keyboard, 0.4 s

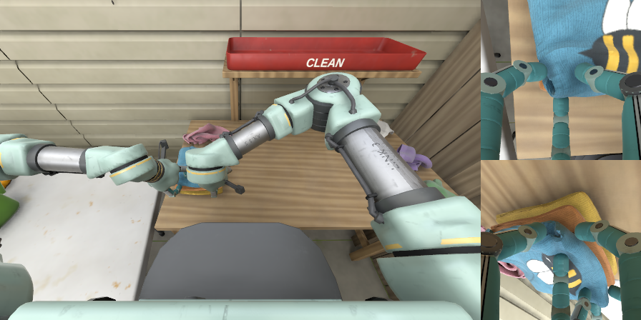R -87 466 321, -7 89 45, -85 18 -50, 34, tips 0 -25 147, 22 12 147, -21 12 147. L -214 465 322, 7 89 45, 85 -29 45, 33, tips 0 24 146, 21 -12 147, -21 -12 147. Base. Head 0 48. Camera 539, 0 75 67, 100 0 0

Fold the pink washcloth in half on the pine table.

R> d8 r29 s4 k5 q3 l2 L> a5 r28 s4 k5 q2
